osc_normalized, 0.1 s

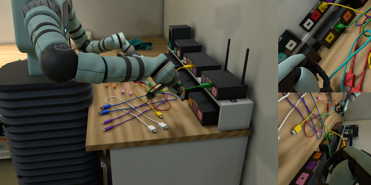R 503 -346 121, 61 -6 -79, 9 100 0, 7, tips 15 25 91, 15 54 92, 5 36 62. L 432 124 47, 11 -1 -99, -98 15 -11, 0, tips 14 -32 91, 16 -42 92, 5 -37 55. Base. Camera 233 -1137 531, 13 90 -43, 99 -15 -2

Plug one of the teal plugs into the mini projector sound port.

[0.000, 0.000, 0.000, 0.000, 0.000, 0.000, 0.82, 0.000, 0.000, 0.000, 0.000, 0.000, 0.000, 0.000, 0.000, 0.000, 0.018, -0.028, 0.087, -0.005, -0.003, -0.024, 1.00, 0.000, 0.000, 0.000, 0.000, 0.000, 0.000, 0.000, -0.003, -0.007, 0.000, 0.000, 0.000]
